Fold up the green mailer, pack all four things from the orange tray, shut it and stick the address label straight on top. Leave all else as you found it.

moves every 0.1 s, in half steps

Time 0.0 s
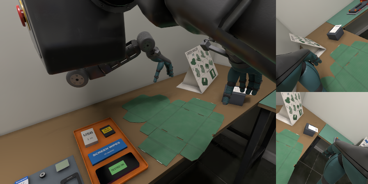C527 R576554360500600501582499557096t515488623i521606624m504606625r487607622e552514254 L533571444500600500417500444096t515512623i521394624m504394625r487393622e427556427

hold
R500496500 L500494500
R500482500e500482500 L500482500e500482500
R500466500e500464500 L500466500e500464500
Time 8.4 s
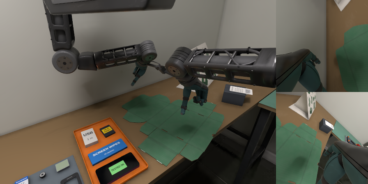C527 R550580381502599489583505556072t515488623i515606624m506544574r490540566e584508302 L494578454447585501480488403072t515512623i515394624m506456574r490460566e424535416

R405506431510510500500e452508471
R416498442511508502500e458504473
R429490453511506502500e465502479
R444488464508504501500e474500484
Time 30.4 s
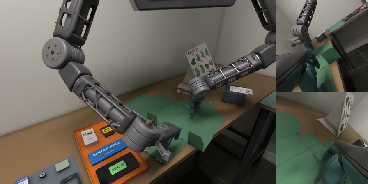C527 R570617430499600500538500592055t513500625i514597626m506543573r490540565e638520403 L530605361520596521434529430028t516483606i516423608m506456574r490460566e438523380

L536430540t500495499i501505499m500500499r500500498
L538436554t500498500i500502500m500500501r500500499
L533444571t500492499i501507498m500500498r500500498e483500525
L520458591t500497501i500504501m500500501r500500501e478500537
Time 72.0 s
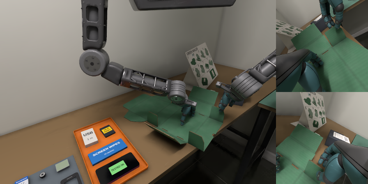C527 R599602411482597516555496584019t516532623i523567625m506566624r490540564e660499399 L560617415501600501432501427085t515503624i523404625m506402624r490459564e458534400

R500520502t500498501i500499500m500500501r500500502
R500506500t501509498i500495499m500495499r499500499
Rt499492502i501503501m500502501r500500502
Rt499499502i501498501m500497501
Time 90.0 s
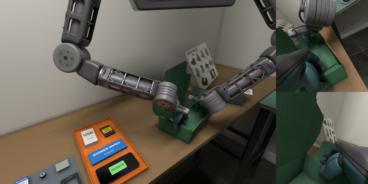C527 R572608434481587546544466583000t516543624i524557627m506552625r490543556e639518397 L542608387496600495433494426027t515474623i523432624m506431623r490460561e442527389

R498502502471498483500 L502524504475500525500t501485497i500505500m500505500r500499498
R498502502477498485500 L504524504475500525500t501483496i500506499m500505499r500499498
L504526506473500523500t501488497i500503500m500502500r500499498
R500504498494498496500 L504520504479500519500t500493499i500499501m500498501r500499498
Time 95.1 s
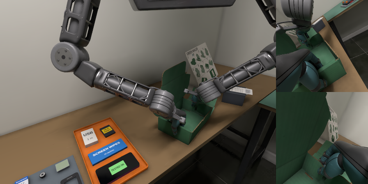C527 R572607434488594532541475588000t515542624i524556627m507552625r490543556e641516397 L541610385503600504432505427007t513468624i522446623m506446621r490456555e441526387

hold
Rm499492496 L498518500t506468486i499506497m500505497e506504508
L498516500t505472489i500504498m500503499e504504508
L498512500t504478492i500502499m500501500e502502506
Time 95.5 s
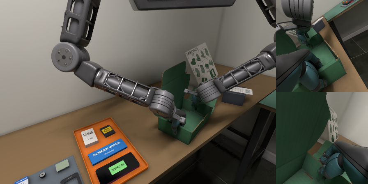C527 R572607434488594532541476588000t515542624i524556627m508552625r490543556e641516397 L541610385503600504432505427008t513468624i522446623m506446622r490456555e441527388

L498508500t503485496i500501500m499500500
L498504500t501495499i500501500m500501500r500501500
L498500500t500501500i499500500m500500499r500500499
L498498500t500503499i499498499m501498499r500500499
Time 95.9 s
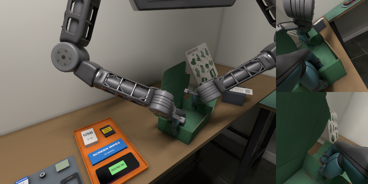C527 R572607434488594532541476588000t515542624i524556627m508552625r490543556e641516397 L541610385504600505433506426012t513471624i522444624m506444622r490456555e441527388

L498496500498498500500t500502499i500497499m500497499r500499500
L502500502488500511500r500500501
L506508506477500521500
L510514508471500525500t502499500i501493502m500495503r500504511
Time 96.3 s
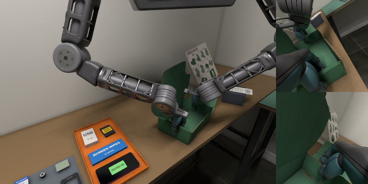C527 R572607434488594532541476588000t515542624i524556626m508552625r490543556e641516397 L541611386494600494433491426018t513474624i522441623m506441622r490457556e442527388

L510516508471500527500t503493499i501495502m500496503r500504510
L512516510471500527500t503487498i500500501m500501501r500501505
Rt496527486i494474487m498491495 L512514510471500525500t502480495i499507498m500508497r500499497
L508508508481500515500t503469489i499512496m499513494r500500497
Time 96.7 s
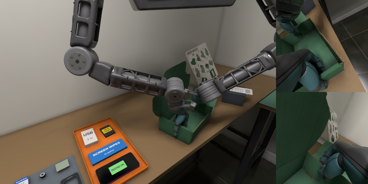C527 R572607434488594532541475588000t515542624i524556627m507552625r490543556e641516397 L542613386476594474437465431014t515469623i522440623m506440623r490459562e450530390

L504504508t503468488i499511496m499513494r500500497
L500504506r500500497
L498504506t501473489i499508497m500511495
Lr500499497
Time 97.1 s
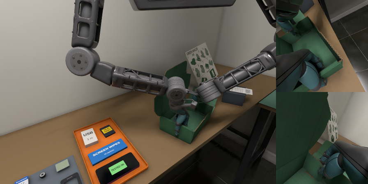C527 R572607434488594532542475588000t515542624i524556627m507552625r490543556e641516397 L542613386476593473437463431006t516464623i523444622m506443622r490459559e451530390

L498504504m499512494
L498504502t501474488m499512494r500499498
Lt501474488r500499499
L496504504
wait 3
Lt500474488
Lt499475489i499507498
Lt499477490i499506498
Lt498480492i499505499m500508496
Lt497485494i500502499m500506497r500499499
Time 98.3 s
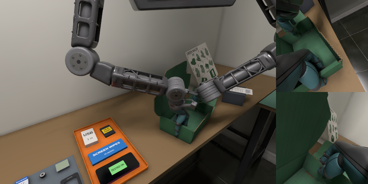C527 R572608434488594532542475588000t515542624i524556627m507552625r490543556e641516397 L542613386476593473437464431006t515464623i523443623m506443622r490457556e450530390

L496502502500500500500t496489496i500501500m500505498
L494498500510500492500t495492497i500499500m500504499e484496503
L492492498523500481500t495493497m500505498
L492486496529500475500t496493498i500499501m500504499
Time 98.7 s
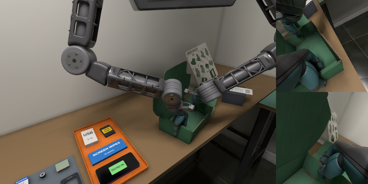C527 R572608434488594532541475588000t515542624i524556627m507552625r490543556e641516397 L541612386484597483435477428010t513468624i523442623m506444622r490456556e447529390

L492482494529500473500m500501499r500501500
L494482492531498471500t498487496
L494486492529498473500t499487496m499500500
L496498494519500483500t501489497
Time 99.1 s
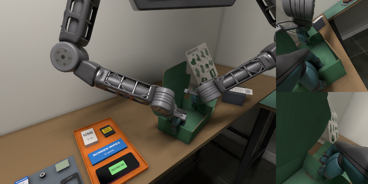C527 R572607433488594532541476588000t515541624i524556627m507552625r490543556e641516397 L540609385502600503433504426012t510469624i523441624m506442623r490456555e441526387

L498510498m500502499
L500516500t502489497i500502499m500505498
Ri494475488m499491495 L500520500
L498526500t502487497
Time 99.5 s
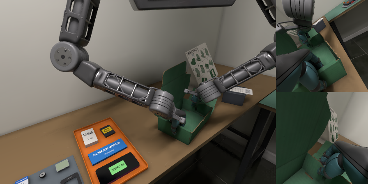C527 R572607433488594532541476588000t515541624i524556627m507552625r490543556e641516397 L541610385504600505433506426012t511470624i523442624m506444622r490457554e441526387

L498530498t506482495i500503499m500502500e510508510
Lt507472491i499507498m500506498r500500503
Lt507465486i498509496m499509496r500500503
L496524498t507463484i498509496m499509495r500500502
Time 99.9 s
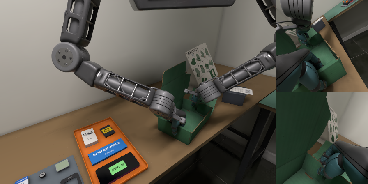C527 R572607434488594532541476588000t515541624i525555627m508552625r490543556e641516397 L541611385503600504432505426010t512470624i523445623m506445622r490457554e442527388

Rt497528486i493476488m498491495 L496522498
hold
L496520498
hold
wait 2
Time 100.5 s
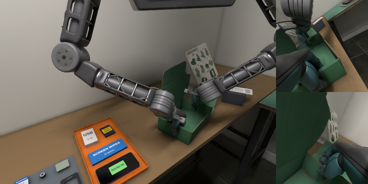C527 R572607434488594532541476588000t515541624i525555626m507552625r490543556e641516397 L541611385502600504432505427009t512470624i522445623m505445622r490457554e442527388

L498516498t507466486i499508497m500508496
L498512498t506470488i499506498m500506497
L498510498t505476492i500503499m500503499
L498506500t504484495i500501499m500502499r500500501
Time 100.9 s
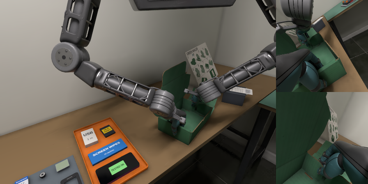C527 R572607434488594532541476588000t515541624i525555626m507552625r490543556e641516397 L541611385502600504432505426010t512469624i522445623m506445623r490456555e441527388

L498502500t501494499i500501500m500501500
L498498500t500501500i499500500m500500499r500500499
L498496500t500503500i500498500m500498500r500500499
L500494500498498500500t500503500i500497500m500497500
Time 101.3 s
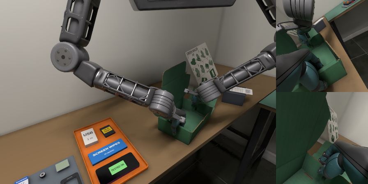C527 R572607434488594532541476588000t516541624i525555626m507552625r490543556e641516397 L541610385503600504433505426016t512473624i522442624m506442623r490456554e441526387

L502500502488500509500
L506508506477500519500m500500499
L508514510471500525500
L510516510471500527500t500500499i500500499
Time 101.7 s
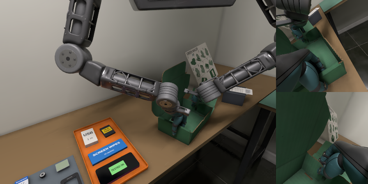C527 R572607434488594532541476588000t515541624i525555626m507552625r490543556e641516397 L541611386492599491434488426019t511475625i522440624m506441623r490456554e444528388

L510516508471500527500r500500501
L510514508473500525500t504492499i501496501m500496502r500503512
L506508504481500515500t505481497i501500501m500500501r500503510
Lt505469492i499507499m500507498r500501505
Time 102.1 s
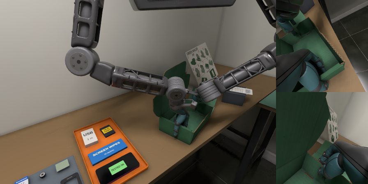C527 R572607434488594532542476588000t516541624i525555627m507552625r490543556e641516397 L542613386476593473437464431021t514474624i523438624m506438624r490459563e451530390

L500504506t503463486i498515495m499515493r500500497
R500506498 L500504506500500502500t502471488i498515494m499515492r500500497
Lt501474489i498512495m499512494r500500497
L500502506r500499497
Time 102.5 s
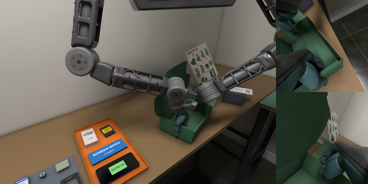C527 R572608434488594532542475588000t516541624i525556627m507552625r490543556e641516397 L542613385475593473437463431006t515465623i522444623m506443622r490459560e451530390

Lt500474488
L498502506i499511495r500499498
Lm500512494r500499498
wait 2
L500502504t499474489r500499499
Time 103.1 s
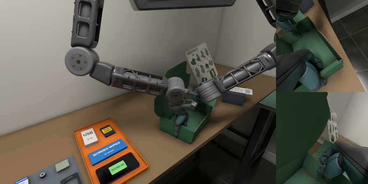C527 R572608434488594532542475588000t516541624i525556627m507552625r490543556e641516397 L541613386476593473437464431006t515465623i522444623m506443622r490457556e450530390

hold
Lt498476490i499510496
Lt497478491i499509496m499511495
Lt496482493i500505498m499507497
Lt495487495i500503499m499505498
L498502504500500500500t495490497i500502500m500503499
L496496502510500490500t496492498e484496503
L494490500523500481500t497493498i500502499
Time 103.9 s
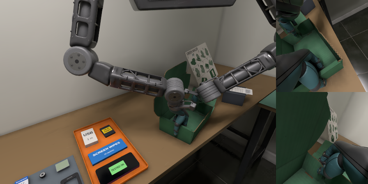C527 R572608434488594532542475588000t516541624i525556627m507552625r490543556e641516397 L541613386478595476437467430007t512466623i522444624m506444622r490457555e449530390

L492484498529500475500t499494498i500501499m500501499
L494482494529500473500t500494498i501498500m500499500
L494484492529500471500i501497501m500498501
L492486490529500473500t500487497
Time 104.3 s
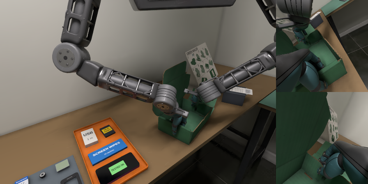C527 R572607433488594532541476588000t516541624i525555626m507552625r490543556e641516397 L541610386498600498433498426016t512472625i524441624m506442623r490456555e442527387

L494496492519498483500t500484496i500502500m500502499
L498510498508498492500i499504499m500504498
L502516502i499505499m500506498
L500518502m500504499
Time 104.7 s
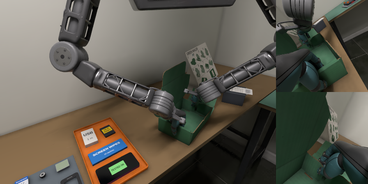C527 R572607433488594532541476588000t516541624i525555626m507552625r490543556e641516397 L540610385504600505433506426012t511470624i523443624m506443623r490456555e441526386

L500524500t501488497i500502499
L498530500t505483496m499501500e510508510
Lt506476492i499504498m499504498r500500502
L498526498t506469489i499507498m499506497
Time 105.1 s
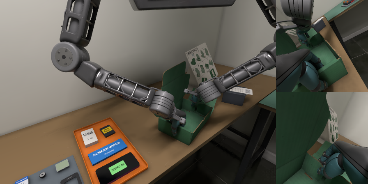C527 R572607433488594532541476588000t516541624i525555626m507552625r490543556e641516397 L541611385503600504433505426011t512472624i523445623m506446622r489457553e442526387

Rt498528487 L498524498t507463485i498509497m500509496
L498522498t507463484i498508497m500508496
L498520498500498496500t507463484i498508496
hold
